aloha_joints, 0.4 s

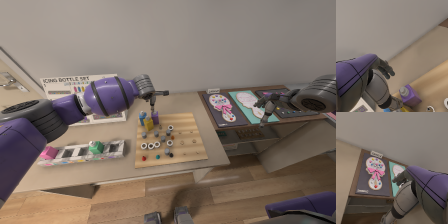R joints 110 104 -111 127 50 -64 62, 332 -450 1062, 0 0 -100, 88 -48 0, 96, tips 15 -12 123, 21 106 124, 4 106 125, -13 107 122. L joints 78 21 -85 89 37 -73 71, 530 3 992, 0 0 -100, -100 5 1, 59, tips 15 -10 124, 24 -84 126, 7 -84 126, -10 -40 66. Torso joints 537. Base. Camera 84 -13 1430, 65 -10 -75, -15 -99 0
[1.366, 0.366, -1.486, 1.550, 0.649, -1.276, 1.234, 0.61, 0.015, -0.010, 0.124, 0.024, -0.084, 0.126, 0.007, -0.084, 0.126, -0.010, -0.040, 0.066, 1.914, 1.818, -1.930, 2.216, 0.875, -1.113, 1.077, 1.00, 0.015, -0.012, 0.123, 0.021, 0.106, 0.124, 0.004, 0.106, 0.125, -0.013, 0.107, 0.122, 0.537, 0.000, 0.000, 0.000]

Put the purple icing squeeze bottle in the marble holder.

[1.345, 0.348, -1.493, 1.520, 0.621, -1.252, 1.241, 0.62, 0.015, -0.009, 0.124, 0.024, -0.084, 0.126, 0.007, -0.084, 0.126, -0.010, -0.041, 0.066, 1.914, 1.818, -1.931, 2.215, 0.876, -1.111, 1.076, 1.00, 0.015, -0.012, 0.123, 0.021, 0.106, 0.124, 0.004, 0.106, 0.125, -0.013, 0.107, 0.122, 0.537, 0.000, 0.000, 0.000]
